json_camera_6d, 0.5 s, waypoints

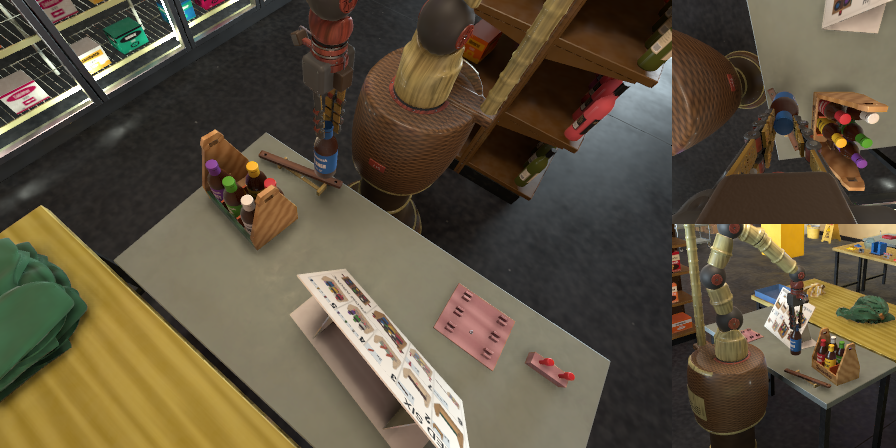R -22 -224 691, -6 45 89, -68 63 -36, 29. Base. Camera 812, 6 -44 -89
{"arm": {"position": [-0.022, -0.224, 0.691], "rotation": [0.727, 0.631, -0.269, -0.684, 0.635, -0.359], "gripper": 0.029}, "base": [0.000, 0.000, 0.000]}

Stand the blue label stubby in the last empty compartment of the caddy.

{"arm": {"position": [-0.131, -0.276, 0.698], "rotation": [0.708, 0.654, -0.266, -0.703, 0.617, -0.353], "gripper": 0.000}, "base": [0.000, 0.000, 0.000]}
